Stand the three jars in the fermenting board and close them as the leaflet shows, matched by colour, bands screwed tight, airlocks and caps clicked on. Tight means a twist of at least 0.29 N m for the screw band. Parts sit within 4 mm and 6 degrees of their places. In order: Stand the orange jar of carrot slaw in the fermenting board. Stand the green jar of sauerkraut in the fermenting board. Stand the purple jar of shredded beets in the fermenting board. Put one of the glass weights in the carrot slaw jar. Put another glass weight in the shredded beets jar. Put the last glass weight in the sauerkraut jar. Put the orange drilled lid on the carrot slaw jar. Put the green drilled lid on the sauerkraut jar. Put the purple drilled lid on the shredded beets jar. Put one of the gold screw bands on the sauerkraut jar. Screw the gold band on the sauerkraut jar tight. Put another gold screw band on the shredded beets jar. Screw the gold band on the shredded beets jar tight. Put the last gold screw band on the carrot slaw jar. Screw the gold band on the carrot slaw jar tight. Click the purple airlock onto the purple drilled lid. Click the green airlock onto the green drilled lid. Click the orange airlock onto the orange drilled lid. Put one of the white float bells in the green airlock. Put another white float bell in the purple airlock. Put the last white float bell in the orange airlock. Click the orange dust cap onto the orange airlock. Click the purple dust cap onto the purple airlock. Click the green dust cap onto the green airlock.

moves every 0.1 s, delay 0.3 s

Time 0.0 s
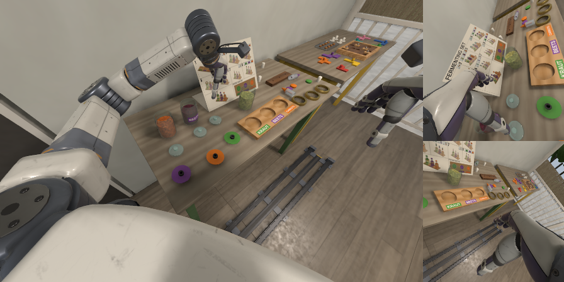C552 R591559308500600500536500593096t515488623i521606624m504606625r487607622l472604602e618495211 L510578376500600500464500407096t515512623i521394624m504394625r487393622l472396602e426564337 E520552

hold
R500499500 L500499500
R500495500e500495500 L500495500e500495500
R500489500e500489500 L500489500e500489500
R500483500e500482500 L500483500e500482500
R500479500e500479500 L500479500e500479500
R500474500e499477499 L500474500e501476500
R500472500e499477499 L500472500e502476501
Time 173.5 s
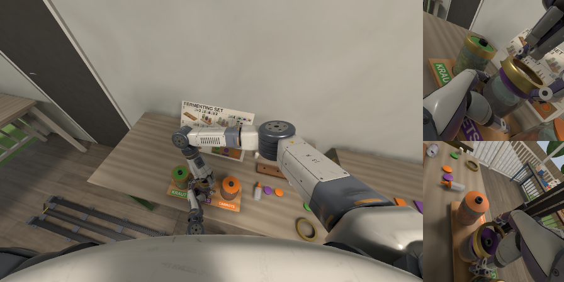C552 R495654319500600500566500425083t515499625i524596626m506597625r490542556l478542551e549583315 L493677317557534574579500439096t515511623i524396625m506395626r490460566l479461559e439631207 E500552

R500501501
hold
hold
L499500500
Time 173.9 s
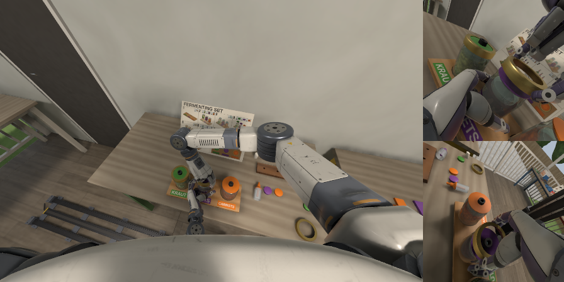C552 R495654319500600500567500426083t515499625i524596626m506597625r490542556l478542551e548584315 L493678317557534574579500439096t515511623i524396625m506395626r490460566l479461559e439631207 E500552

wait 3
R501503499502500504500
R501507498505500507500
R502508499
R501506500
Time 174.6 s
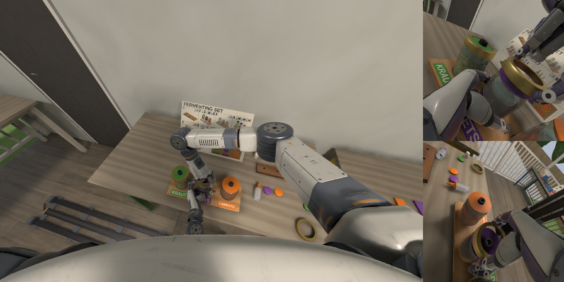C552 R494655319499600501567502426083t515499625i524596626m506597625r490542556l478542551e549584315 L493678317557534574579500439096t515511623i524396625m506395626r490460566l479461559e439631207 E500552

R499504501
R497503502
R497503502498500499500
R499503502497500497500e491506497
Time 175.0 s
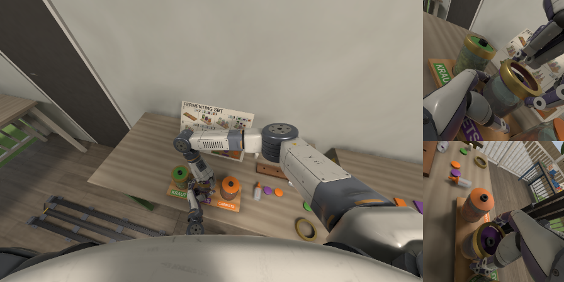C552 R494657319494600505567508426083t515499625i524596626m506597625r490542556l478542551e552585314 L493678317557534574579500439096t515511623i524396625m506395626r490460566l479461559e438631207 E500552

R499504501496500496500
R499505500496500496500e489510494
Re493507496 L500500500
hold
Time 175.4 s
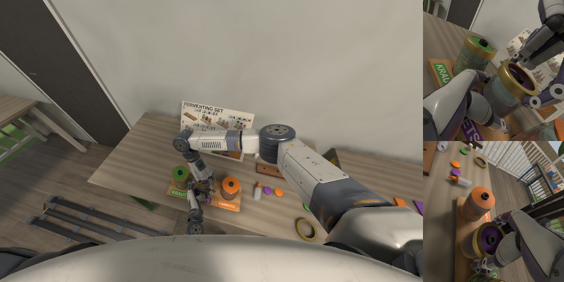C552 R494658319497600502567504426083t515499625i524596626m506597625r490542556l478542551e549587313 L493678317557534574579500439096t515511623i524396625m506395626r490460566l479461559e439631207 E500552

hold
R501501500500522500500t501517501i499490501m500492499 Lt500491501i500507501m500505500
R501501501500544499500t501530500i499484501m500486499r500501501 Li500513501m500511500
R501501501499557499500t502538498i498480501m500482499 Li500506501m500511500
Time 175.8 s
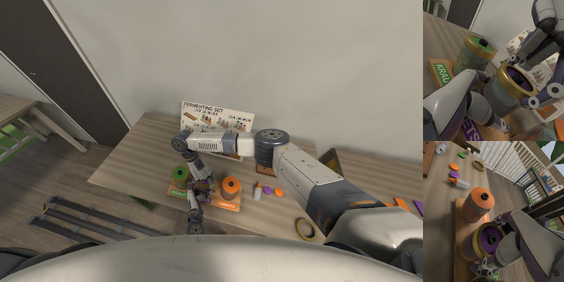C552 R494659319499600499567500426083t515499625i524596626m506597625r490542556l478542551e547589312 L493678317557534574579500439096t515511623i524396625m506395626r490460566l479461559e439631207 E500552

R501501501499557500500t502537498m500483499r499501500e540515493 Lt500495500i500504500m500504500
R501501500499558500500t503537497i498480501m499481499 Lt500498500i500499500
R501501500500558500500t503536497 Lt501485501i499508501m500507500r500500499l500499499
R501501500499559500500e553515482 Lt501470500i499516501m500516499r500500497l500500498
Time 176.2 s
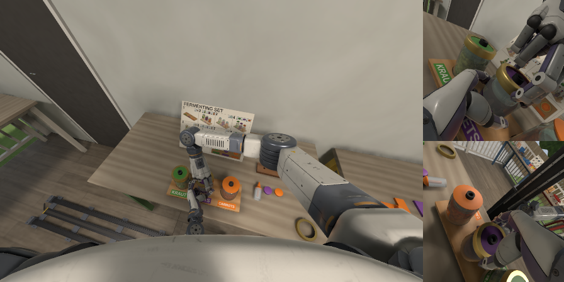C552 R494659319500600499517499401081t514500625i524595626m507596625r490543557l478542551e559594310 L493678317557534574579500439083t515502624i524403626m506404625r490460566l479461559e439631207 E500552

R501501500499558500500 Lt502460497i499522501m500522498l501500497
R501501500499559500500t503533498i498481501m500483499 Lt502463497i499521501m500520498r500500497l501499497
R501501500500558500500t503532499 Lt502463496i499521500r500500497l501499497
R501501500500557500500t502531499i499482501m500484499 Lm500520498
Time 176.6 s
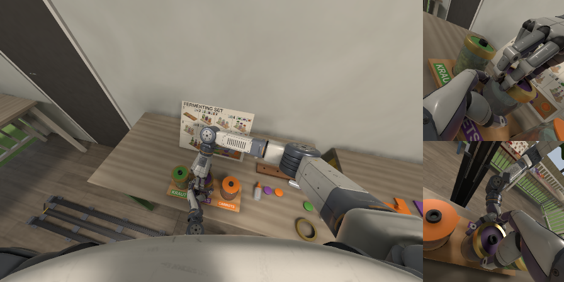C552 R494659319500600499442499419081t514500625i524595626m506596625r489543556l478542551e578600304 L493677317558534574579500439079t515498625i524404626m506405626r490460564l479461558e439631207 E500552

R500501499500555500500t502530499e526526461 Lt502462495r500500497l500500498
R500501500500556500500t501530499e513539451
R500501500500556500500 Lt502465497i499519501m499519498r500499497l500500498
R501501500501557499500 Lt502468498i499518501m499518498l500499498
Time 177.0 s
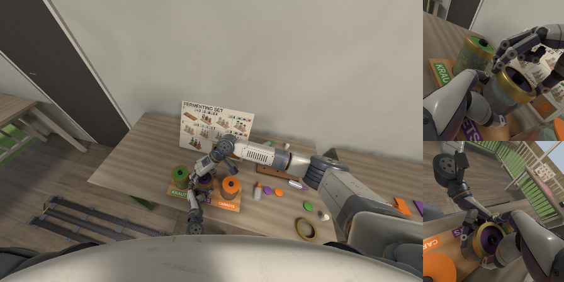C552 R494660319500600498400500493081t515500625i525595626m506596625r489543556l478542551e593606292 L493678317558534574579500439078t515498625i524405625m507405626r490460560l479460555e439631207 E500552

R500501500501558499500 Lt501470498i499517501m499517498r500499498
R500501500500558499500t502530499i498483501m500485499 Lt501471499i499516501m500516499r500499498l500499499
R500501500500559499500 Lm500515499l500499499
R500501500500559498500t501530499e445529467 Lt501471499i499515501r499499499
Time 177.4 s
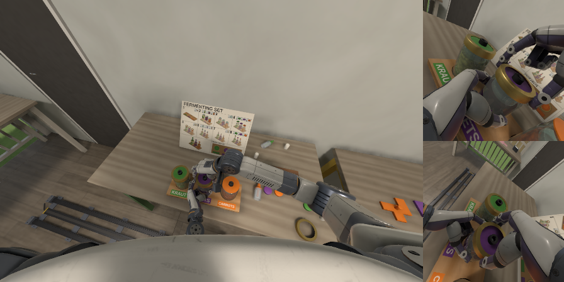C552 R494660319499600498417500556081t515500625i525595626m507596625r489543556l478542551e590621274 L493678317558534574579500439078t515499625i524405626m506405625r490459558l479460552e439631207 E500552

R499501500499559498500t501529499m499486499e440520477 Lt502468498i499517501m500516499r499498499
R499501501499558498500 Lt502466497i499518501m499517498
R499501501499557498500
R499501499499540498500i498485501
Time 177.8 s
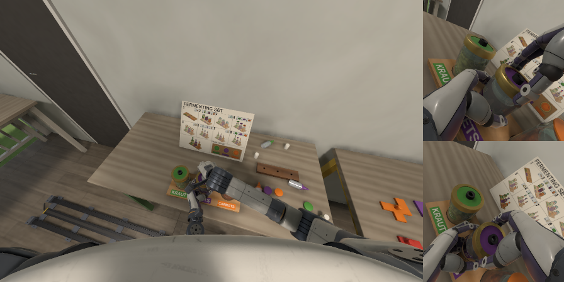C552 R494660319498600499482501598081t516500625i525595626m507596625r489543556l478542551e571633260 L493677317558534574579500439079t515499625i524405626m506406625r490458556l478458551e439631207 E500552

Rt500528500m500488500
R500500500499504499500
Rt500527500 Lt501468498i499516501m500516499
Rt500528500 Lt501470498m500515499
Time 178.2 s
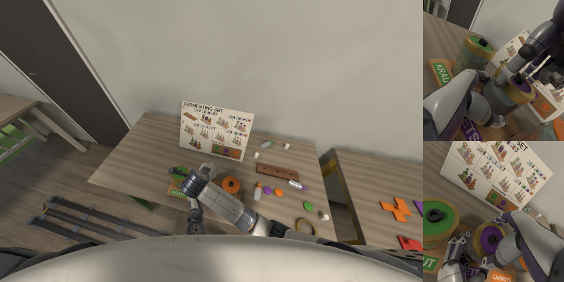C552 R494660319499600499545501589081t516499625i524595626m506595625r489543556l478542551e552635255 L493678317558534574579500439078t515499625i524405626m506406625r490457556l478458551e439631207 E500552

Rt500517501i499491501m500492500
Rt500503500i500499500m500499500
Rt500498500i500502500m500502500
R501500500t500497500i500504500m500504500
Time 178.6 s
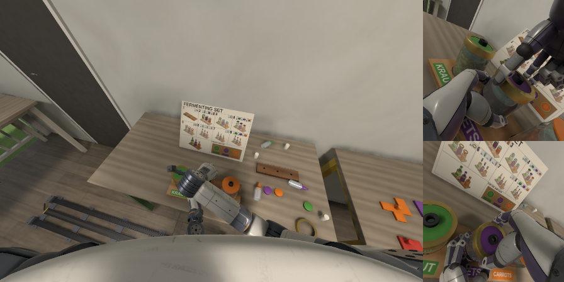C552 R494660319499600499546501589081t515499625i524595626m506596625r489543556l478542551e552635256 L493678317557534574579500439079t515499625i524405626m506406625r490457556l478458551e439631207 E500552

R502500500t500493499i500507499m500509500r500499501l500499501e503500503 Lt501471499i499515501m500514499
Rt500492498i500506499r500500503l500499504
R502499500500498500500t500494499m500505500r500499504l500499503 Lt501472499
R501500500500492500500i499502500l501498504 Lt501471499
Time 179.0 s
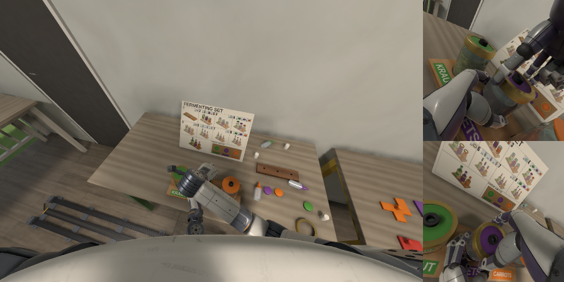C552 R494660319499600499546501589094t515493624i524601625m506603625r490543557l478541552e552635256 L493678317557534574579500439079t515499625i524405626m506406625r490457556l478458551e439631207 E500552

R500500500500481500500r501497504l501499504
R500501500500463501500t500501500r501498504l501499504
R501500500500449501500r500499504e559491517 Lt501469498i499516501m499516499
R501500500501442501500l500500502 Lt502467498i499517501
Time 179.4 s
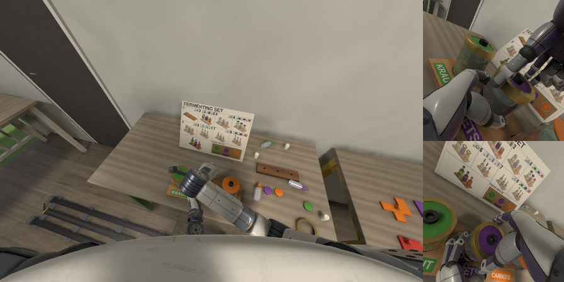C552 R495660319500600498530502595096t515488623i524605625m506605625r490541562l478539557e556635257 L493678317558534574579500439079t515499625i524405626m506406625r490457556l478458551e439631207 E500552

R501499500500440502500r500500502
R500500500500440502500e557469535 Lt502468498
R500499500500440502500r500500501 Lt502469498i499516501
R500500501500440502500
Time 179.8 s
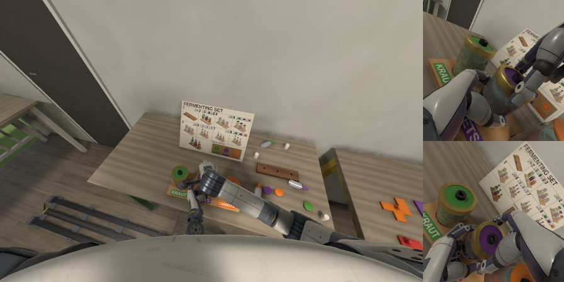C552 R495660319500600499454501589096t515489623i523604625m506605625r490540565l478539560e578629265 L493678317557534574579500439078t515499625i524405626m506406625r490457556l478458551e439631207 E500552

R500499501499441502500
R501499501499444502500
R501499501499444502500e495470538
R500500501499445502500 Lt501470499m500515499
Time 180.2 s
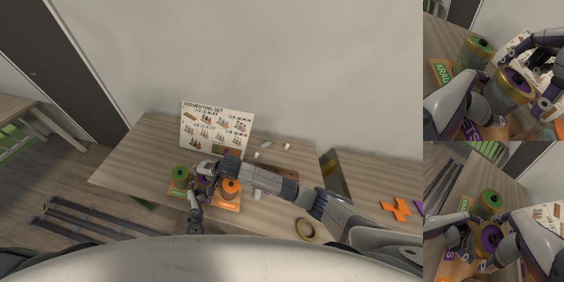C552 R495660319500600499404501529096t515489623i523604625m506605625r490540566l478539560e594614281 L493678317557534574579500439078t515499625i524405626m506406625r490457556l478458551e439631207 E500552

R499500501499443501500
R499499501500442501500
R498499500500440501500 Lt501468498i499517501m500516499
R498500500499440501500 Lt502466497m500517498
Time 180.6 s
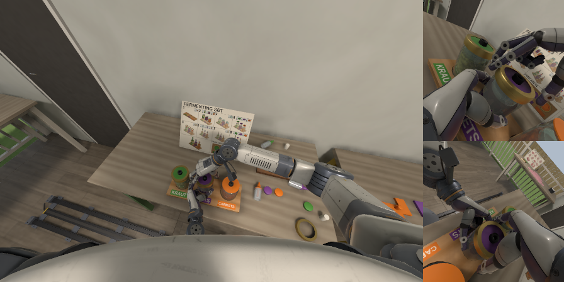C552 R495661319500600499407500464096t515489623i523605625m506605625r490540566l478539560e589605295 L493678317557534574579500439079t515499625i524405626m506406625r490457556l478458551e439631207 E500552

R499500500499440500500 Lt502465497i499518501
R499499500500440500500
R499499499500440500500
R499500499500440500500e453482512 Lt501467497
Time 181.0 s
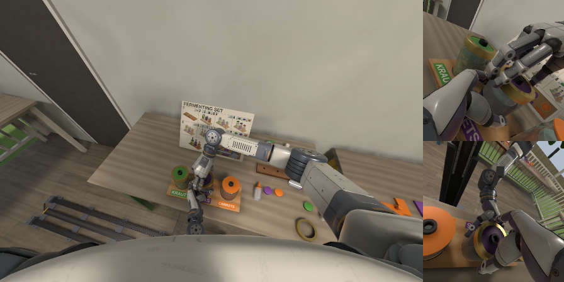C552 R495661319499600499462498408096t515489623i523604625m506605625r490540566l478539560e570600306 L493678317557534574579500439078t515499625i524405626m506406625r490457556l478458551e439631207 E500552

R500500500500440500500
R500499501501440500500
R499499500501443500500
R499499499501463499500 Lt501469498i499516501m500515499
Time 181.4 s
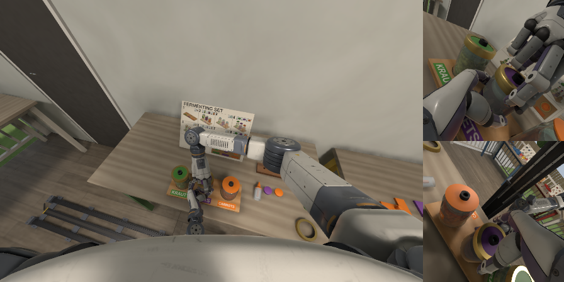C552 R495660319499600498550499413096t515489623i523604625m506605625r490540566l478539560e553593311 L493677317557534574579500439078t515499625i524406626m506406625r490457556l478458551e439631207 E500552

R500500499500484499500 Lt501471499i499515501
Lt501472499m500514499
hold
Li499514501
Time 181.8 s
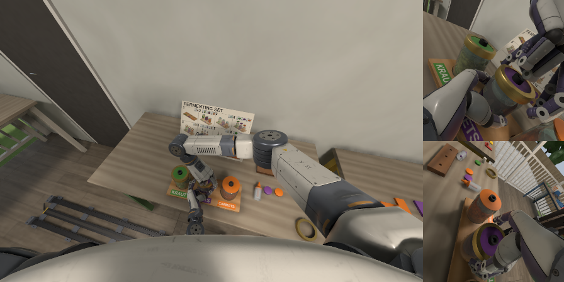C552 R495660319499600499582500442096t515489623i523604625m506605625r490540566l478539560e546589312 L493677317557534574579500439079t515499625i524406626m506406625r490457556l478458551e439631207 E500552

Rt500510501i500489500m500488500
hold
Ri500495500m500495500
Rt500503501m500500501
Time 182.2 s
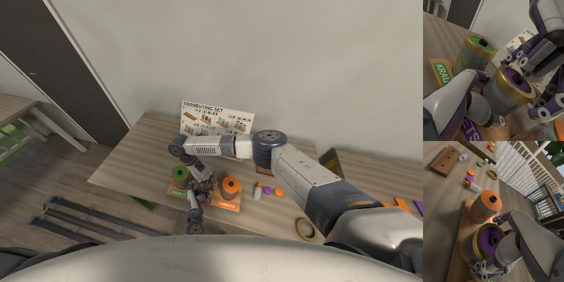C552 R495660319500600498582499442089t515494624i523597626m506599625r490540566l478539560e546589312 L493677317557534574579500439079t515499625i524406626m506406625r490457556l478458551e439631207 E500552

Rt500510501i500497501m500497500r500500499l501500499
Rt500518502i500492501m500492500r500500497l501500497
Rt501529500i500487501m500487499
Rt501534499i499485501m500485499r500500497
Rt501531499i499487501m500486499r500500497l501500497
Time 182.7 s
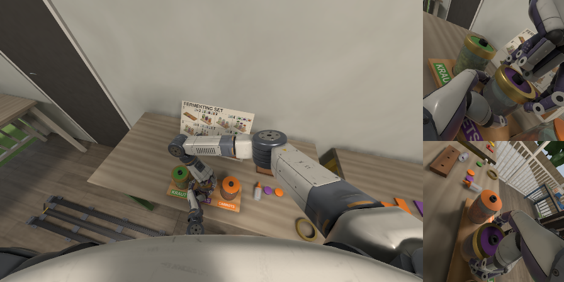C552 R495660319500600498582499442083t515498624i524595626m506596625r490540564l479539558e546589312 L493677317557534574579500439079t515499625i524406626m506406625r490457556l478458551e439631207 E500552

Rt501529499i499487501
Rt501527500m500487499r500500497
Rt500525500i499488501r500500497l500500498
R501500500500511500500t500523501i499489501m500489500l500500498e503500500
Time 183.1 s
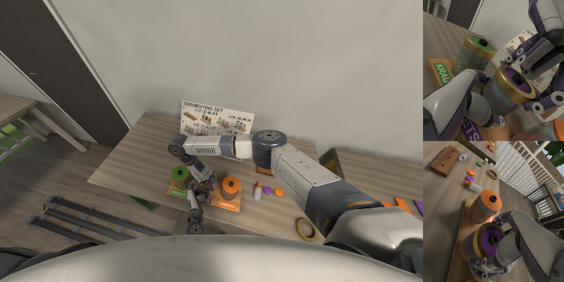C552 R494660319499600498582500442081t516499624i524594626m506595625r490540561l479539555e546589312 L493677317557534574579500439079t515499625i524406626m506406625r490457556l478458551e439631207 E500552

R501500500500532500500i499490501r500501498l500501498
R501500500500550499500t501522501
R501501500500558499500t502523501r500501499l500501499e529515495
R501500500500558499500t503527500i499488501m500487499r499501499l500501499
R501500500499558500500m500486499
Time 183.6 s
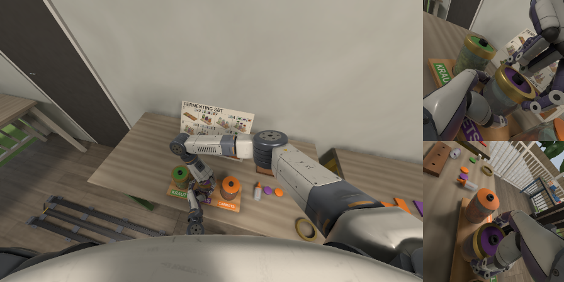C552 R495661319499600499564499423082t514498624i524594626m506595625r490540558l479540553e550592311 L493678317558534574579500439079t515499625i524406626m506406625r490457556l478458551e439631207 E500552

R501500500499558500500t503527500i499487501r499501499l500501499e548516488
R501500501500558500500r500501499
R501500501500558500500
R501501501500559500500
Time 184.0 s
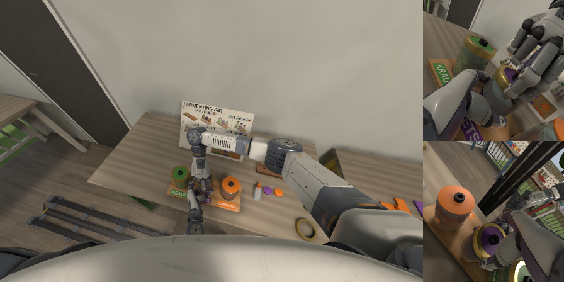C552 R495661319500600499490499400081t515499624i524595626m506596625r490541557l478541552e565598307 L493678317558534574579500439079t515499625i524406626m506406625r490457556l478458551e439632207 E500552

R501501501500559500500e548512474
R501500501500559500500
R501500501500557500500t502525500i498487501r500501499
R501500500500556500500e524524462
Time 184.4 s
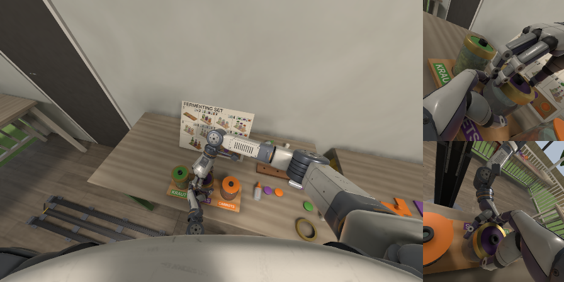C552 R495661319500600498417499445081t515499625i524595626m507596625r490542556l478542551e584604299 L493678317558534574579500439079t515499625i524406626m506406625r490457556l478458551e439631207 E500552

R501500500500556500500e512532456
R501500500500557499500
R501500501501558499500
R501500501501559499500
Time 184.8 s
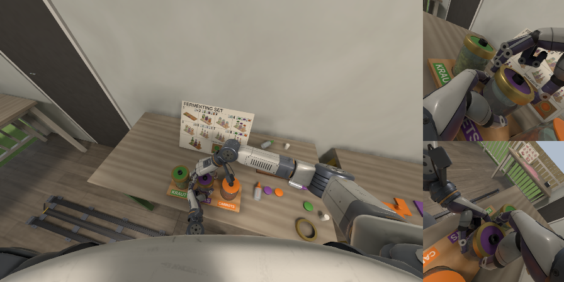C552 R494661318499600498400500509081t516500625i524595626m506596625r490543556l478542551e594612285 L493677317558534574579500439079t515499625i524406626m507406625r490457556l478458551e439631207 E500552

R501500500501558498500
R501500500500559498500
R501500500500559498500t499524500m500486500e444526471
R501500500500559498500
